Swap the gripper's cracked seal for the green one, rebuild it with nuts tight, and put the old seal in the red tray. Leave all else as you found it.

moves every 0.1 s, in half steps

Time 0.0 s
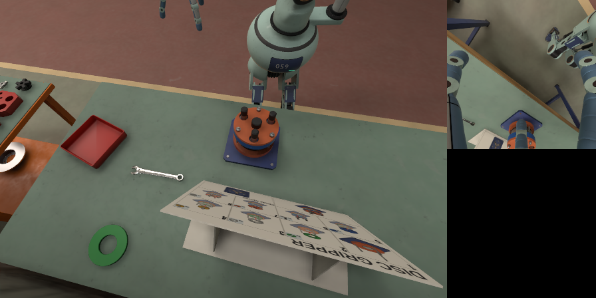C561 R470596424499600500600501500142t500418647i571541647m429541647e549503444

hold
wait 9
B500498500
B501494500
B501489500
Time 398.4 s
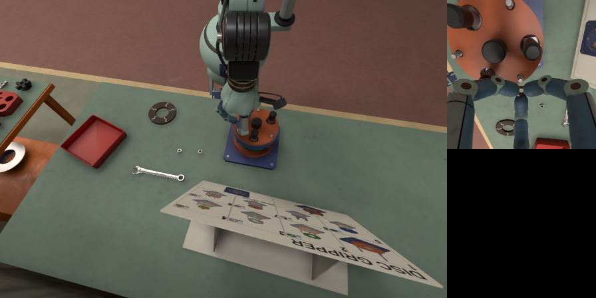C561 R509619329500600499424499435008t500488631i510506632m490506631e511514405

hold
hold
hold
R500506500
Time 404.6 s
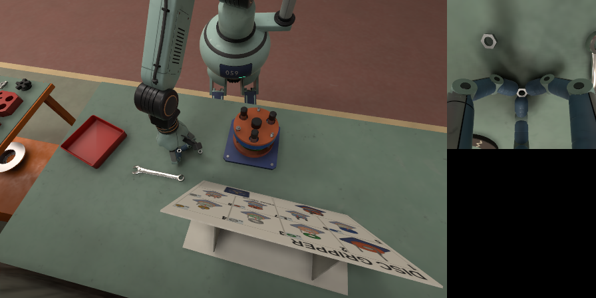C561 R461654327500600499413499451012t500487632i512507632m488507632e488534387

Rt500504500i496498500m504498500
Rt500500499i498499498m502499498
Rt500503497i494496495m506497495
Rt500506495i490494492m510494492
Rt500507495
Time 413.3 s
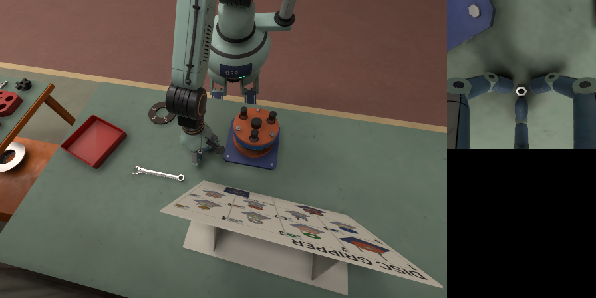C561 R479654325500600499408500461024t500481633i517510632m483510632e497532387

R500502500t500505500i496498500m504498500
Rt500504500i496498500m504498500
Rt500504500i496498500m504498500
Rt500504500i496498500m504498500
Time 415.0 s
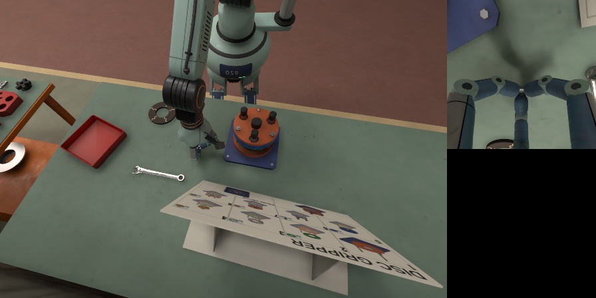C561 R479646325500600499408499462008t500488632i510506632m489506632e498527390

R500416500500492500500
R502400501500488500500
R508392502503484499500
R531398514503482499500
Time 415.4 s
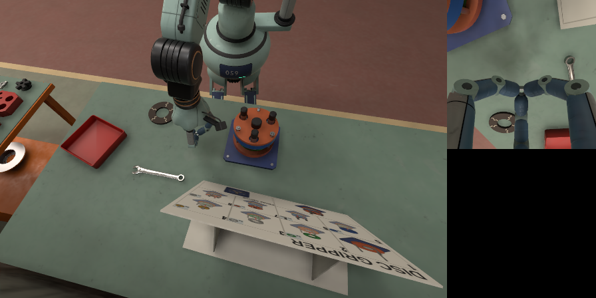C561 R479624326500600499411499454008t500488632i510506632m489506632e500519399

R557418527500480500500
R582450539500480500500
R599478546502482501500
R606494551502482501500
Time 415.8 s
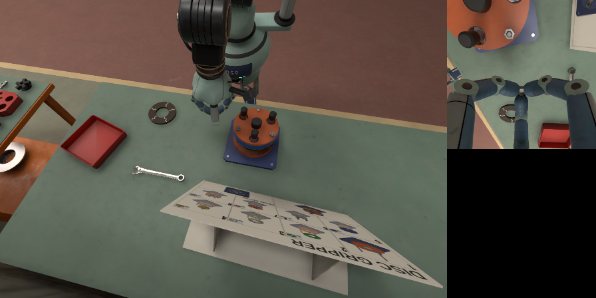C561 R496612334499600499419499441008t500488632i510506632m489506632e508510411

R606498551501482498500
R600500549501488498500
R591504544
R573516534
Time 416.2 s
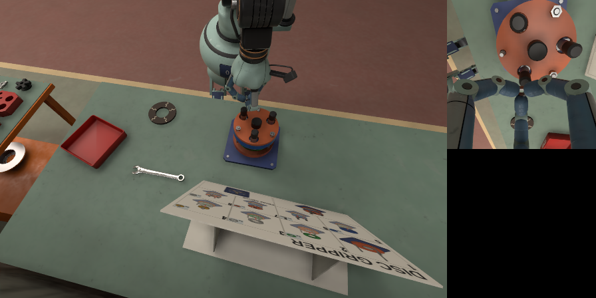C561 R518612344499600498424498434008t500488632i510506632m489506632e513506420

R555530524
R529536514
R511536506
R502524501
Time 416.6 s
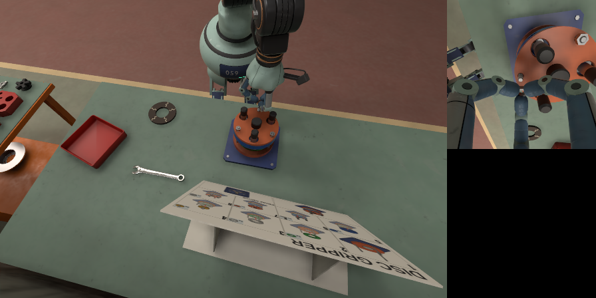C561 R525619347500600499424499435008t500488632i510506632m489506632e515507418

hold
hold
hold
R500504500
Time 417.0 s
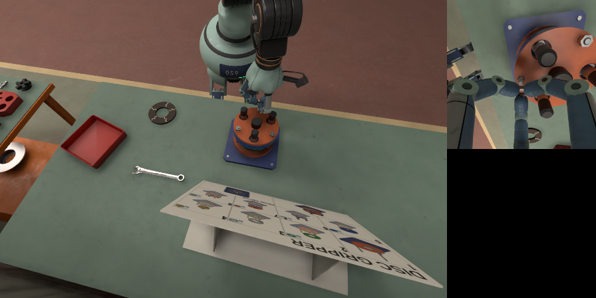C561 R525620347500600499424499435008t500488632i510506632m489506632e515507418

R500510500
R501512498
R501512498
R500512500
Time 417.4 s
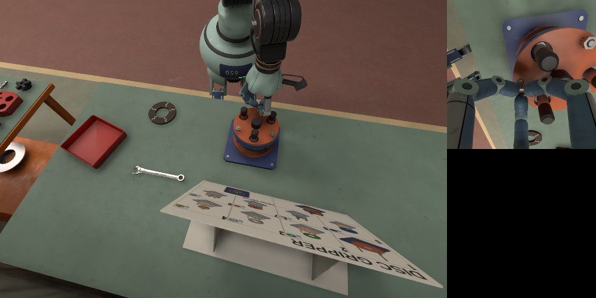C561 R525623347500600499424499435008t500488632i510506632m489506632e515508416

R500512500
R500512500
R500510500
R500510500
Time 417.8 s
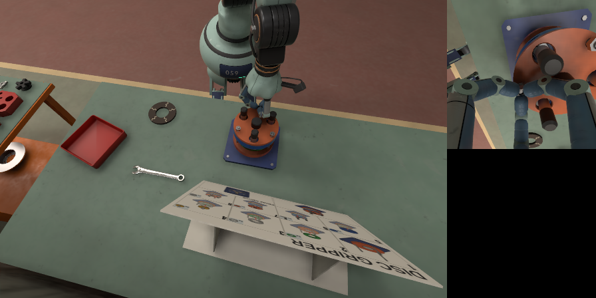C561 R525625347500600499424499435007t500488631i510506631m490506631e515508415

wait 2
Rt500503498i496497497m505498497
Rt500499500i499500500m501500500
Rt500498500i502501500m498501500
Rt500497500i503502500m497502500
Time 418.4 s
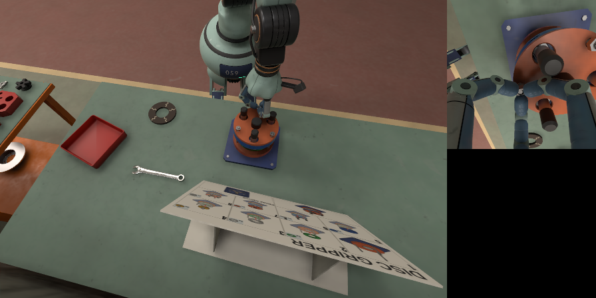C561 R525625347500600499424499435009t500486632i510506631m489506631e515508415

hold
hold
hold
hold
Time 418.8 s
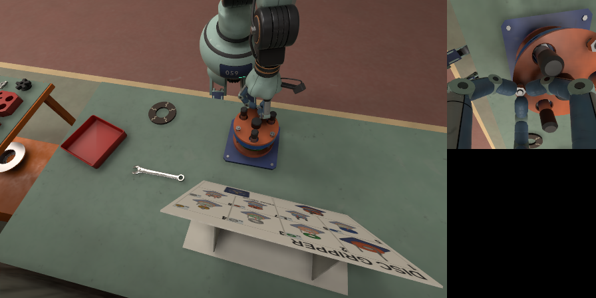C561 R525626347500600499424499435014t500485632i513507631m487507631e515508415

R500486500
R500472500
R500458500i501500501m500500501
R500452500t500499501m499500501
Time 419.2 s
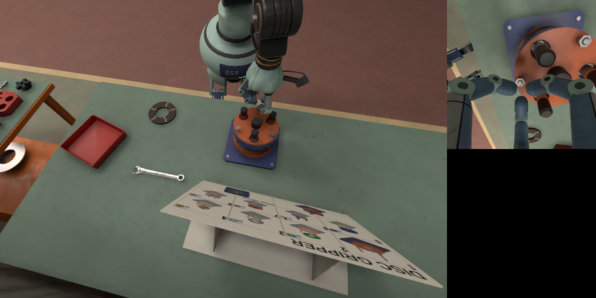C561 R525619347500600499424499435015t500485632i513508631m487508632e515507418

R500448500i501501501m499501501
R500450500t500499501i501501501
R500470500
hold
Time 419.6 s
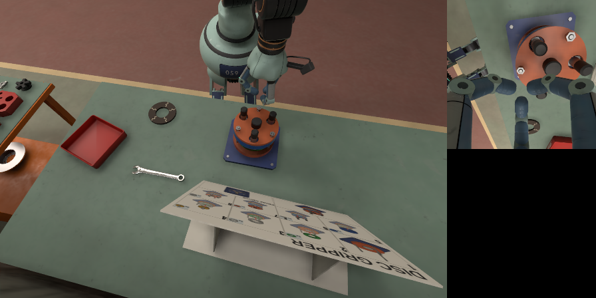C561 R525610347500600499424499435017t500484633i514508632m486508632e514505423

R501500498
hold
Rm499500501
Rt500492506i507504506m493504506
Rt500476513i524514515m476514515
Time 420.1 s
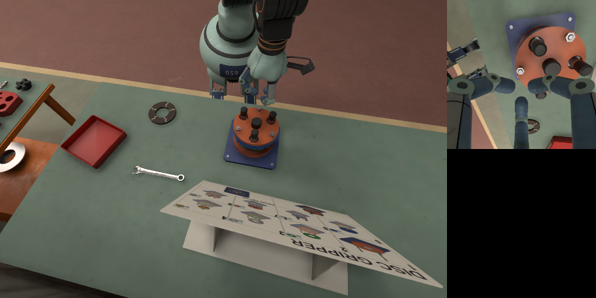C561 R525610347500600499424499435025t500479636i518510636m482510636e514505423

Rt500452516i541523516m459523516
Rt500445508i548527508m453527508
Ri533519500m467519500
Rt500479496i519511496m481511496
